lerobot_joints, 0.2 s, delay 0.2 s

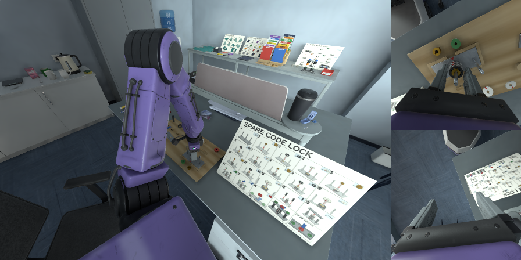R joints 152 27 59 75 12 -136 92, 461 -164 461, 0 0 -100, 0 100 0, 94. L joints 157 20 -32 127 -1 -28 -46, 336 445 54, 0 0 -100, 40 92 0, 40. Torso joints 654. Base. Head 56 42. Camera 97 70 627, 42 62 -67, 83 -56 0
{"right_j1.pos": 151.8, "right_j2.pos": 26.9, "right_j3.pos": 58.9, "right_j4.pos": 75.3, "right_j5.pos": 11.6, "right_j6.pos": -136.3, "right_j7.pos": 92.1, "right_grip.pos": 100, "left_j1.pos": 157.1, "left_j2.pos": 19.8, "left_j3.pos": -32.3, "left_j4.pos": 126.5, "left_j5.pos": -1.3, "left_j6.pos": -27.7, "left_j7.pos": -46.2, "left_grip.pos": 42, "t1.pos": 654.3, "forward.pos": 0.0, "left.pos": 0.0, "turn_left.pos": 0.0, "pan.pos": 56.1, "tilt.pos": 41.9}

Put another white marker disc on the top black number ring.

{"right_j1.pos": 152.0, "right_j2.pos": 27.2, "right_j3.pos": 58.9, "right_j4.pos": 75.7, "right_j5.pos": 11.5, "right_j6.pos": -136.3, "right_j7.pos": 92.1, "right_grip.pos": 100, "left_j1.pos": 163.2, "left_j2.pos": 16.6, "left_j3.pos": -33.7, "left_j4.pos": 127.4, "left_j5.pos": 0.7, "left_j6.pos": -34.2, "left_j7.pos": -44.7, "left_grip.pos": 48, "t1.pos": 654.4, "forward.pos": 0.0, "left.pos": 0.0, "turn_left.pos": 0.0, "pan.pos": 56.0, "tilt.pos": 41.9}
